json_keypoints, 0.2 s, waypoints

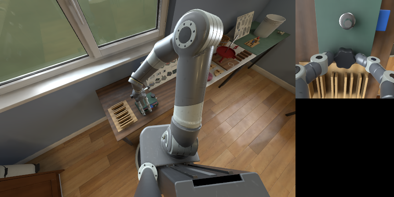R 420 179 864, 0 0 -100, -89 -45 0, 38, tips 0 -32 176, 30 124 157, 0 29 178, -30 125 157. Base. Camera 8 150 1605, 51 -5 -86, -9 -100 0
{"arm": {"points": [419.4, 179.1, 983.7, 445.5, 192.0, 863.8, 394.0, 166.2, 863.6], "thumb": [0.0, -31.5, 176.3], "index": [30.3, 124.3, 157.1], "middle": [0.0, 29.4, 178.5], "ring": [-30.3, 124.7, 157.0]}, "base": [0.0, 0.0, 0.000]}

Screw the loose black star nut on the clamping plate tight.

{"arm": {"points": [418.9, 178.8, 983.2, 437.4, 187.8, 863.3, 401.0, 169.6, 863.2], "thumb": [0.0, -12.5, 168.8], "index": [30.3, 117.3, 163.1], "middle": [0.0, -0.2, 165.4], "ring": [-30.3, 118.7, 162.5]}}
